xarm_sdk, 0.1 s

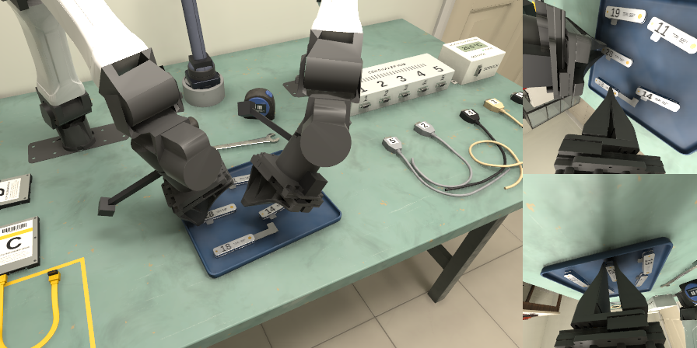R 375 -136 868, -1 41 -91, -100 0 1, 14. L 412 -57 918, 6 -57 -82, -12 81 -58, 0. Camera 774 -198 1363, -64 30 -71, 41 91 1
right.set_servo_cartesian([374.9, -135.7, 868.5, 179.4, 24.2, -90.5])
right.set_gripper_position(158)
left.set_servo_cartesian([411.9, -57.2, 918.4, -144.8, -0.8, -172.4])
left.set_gripper_position(0)

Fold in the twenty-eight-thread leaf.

right.set_servo_cartesian([376.6, -135.1, 868.3, 179.7, 24.3, -90.4])
right.set_gripper_position(44)
left.set_servo_cartesian([410.8, -55.3, 918.5, -145.3, -0.7, -172.3])
